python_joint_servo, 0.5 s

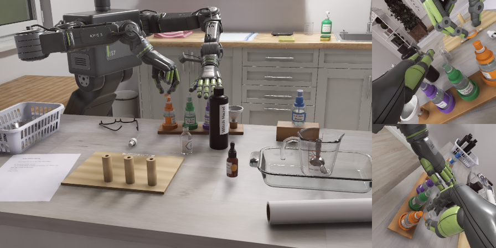R joints 98 62 -91 118 77 -59 34, 475 -187 151, 1 3 -100, 88 48 3, 12, tips 15 32 124, 25 60 125, 6 58 125, -11 43 56, -22 42 51. L joints 97 16 -111 81 95 -17 5, 568 -95 92, 16 -27 -95, -46 83 -31, 29, tips 56 -104 74, 27 -143 97, 5 -153 102, -17 -145 97, -40 -122 85. Torso joints 425. Base. Camera 1344 -1300 512, -55 77 -32, 82 57 -3
right.servo_j([1.706, 1.075, -1.592, 2.061, 1.340, -1.030, 0.585])
right.gripper.move(0.012)
right.move_thumb(0.015, 0.032, 0.124)
right.move_index(0.025, 0.060, 0.125)
right.move_middle(0.006, 0.058, 0.125)
right.move_ring(-0.011, 0.043, 0.056)
right.move_little(-0.022, 0.042, 0.051)
left.servo_j([1.685, 0.282, -1.937, 1.408, 1.657, -0.297, 0.080])
left.gripper.move(0.029)
left.move_thumb(0.056, -0.104, 0.074)
left.move_index(0.027, -0.143, 0.097)
left.move_middle(0.005, -0.153, 0.102)
left.move_ring(-0.017, -0.145, 0.097)
left.move_little(-0.040, -0.122, 0.085)
torso.move(0.425)
base.move(0.000, 0.000, 0.000)

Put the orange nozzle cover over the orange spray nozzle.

right.servo_j([1.700, 1.045, -1.583, 2.069, 1.321, -1.033, 0.631])
right.gripper.move(0.000)
right.move_thumb(0.017, 0.045, 0.120)
right.move_index(0.022, 0.051, 0.123)
right.move_middle(0.006, 0.055, 0.123)
right.move_ring(-0.010, 0.043, 0.056)
left.servo_j([1.685, 0.282, -1.937, 1.408, 1.656, -0.297, 0.080])
left.move_thumb(0.056, -0.103, 0.074)
left.move_ring(-0.017, -0.144, 0.098)
